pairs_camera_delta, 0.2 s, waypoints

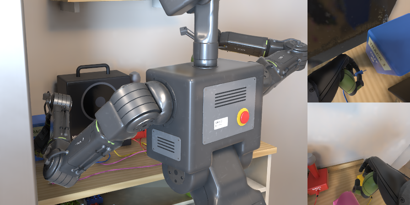R 142 -113 1837, -38 82 43, 26 -36 90, 13, tips 17 27 107, 17 67 108, 6 43 74, -10 40 66, -21 39 59. L -357 183 1635, 21 69 70, 83 -50 24, 0, tips 18 -35 106, 19 -55 108, 7 -45 62, -11 -44 56, -22 -42 51. Base. Camera 627, 0 -97 -25

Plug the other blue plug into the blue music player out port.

R: position x=+1 y=+0 z=+0 rotation rx=+0.0 ry=+0.0 rz=+0.1 grip=+1 thumb thumb_x=+0 thumb_y=+0 thumb_z=+0 index index_x=+0 index_y=+0 index_z=+0 middle middle_x=+0 middle_y=+0 middle_z=+0 ring ring_x=+0 ring_y=+0 ring_z=+0 little little_x=+0 little_y=+0 little_z=+0 | L: position x=-21 y=+5 z=-4 rotation rx=-0.7 ry=-2.4 rz=-0.6 thumb thumb_x=+3 thumb_y=-24 thumb_z=-16 index index_x=+5 index_y=+22 index_z=-17 middle middle_x=+0 middle_y=+0 middle_z=+0 ring ring_x=+0 ring_y=+0 ring_z=+0 little little_x=+1 little_y=+0 little_z=+0 | base forward=+0 left=+0 turn_left=+0.0
